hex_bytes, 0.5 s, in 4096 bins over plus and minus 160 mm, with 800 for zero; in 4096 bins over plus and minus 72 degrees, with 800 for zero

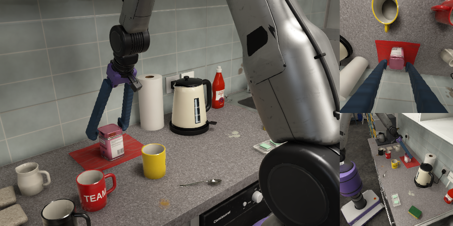R -246 467 1016, -32 85 43, -80 0 -60, 97. Camera 1489, -1 38 93, 100 3 0

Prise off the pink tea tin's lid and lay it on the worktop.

81D80973D80583D7FF7CD
